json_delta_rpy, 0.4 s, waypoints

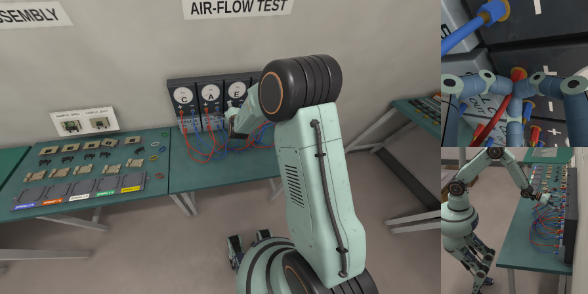R 668 29 164, 94 -10 -33, 17 -71 69, 3, tips 0 -11 132, 5 3 130, -11 6 132. Base. Head -10 54. Camera 43 198 693, 58 -10 -81, -17 -98 0

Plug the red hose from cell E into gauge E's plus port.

{"arm": {"position": {"x": 16.0, "y": -1.8, "z": -0.9}, "rotation": {"roll": -0.1, "pitch": -0.3, "yaw": 0.0}, "grip": 0.00, "thumb": {"thumb_x": 0.0, "thumb_y": 10.9, "thumb_z": -5.0}, "index": {"index_x": -10.1, "index_y": -6.1, "index_z": -6.1}, "middle": {"middle_x": 14.9, "middle_y": -8.1, "middle_z": -8.0}}, "base": {"forward": 0.1, "left": 0.0, "turn_left": 0.0}, "head": {"pan": -0.1, "tilt": -0.1}}
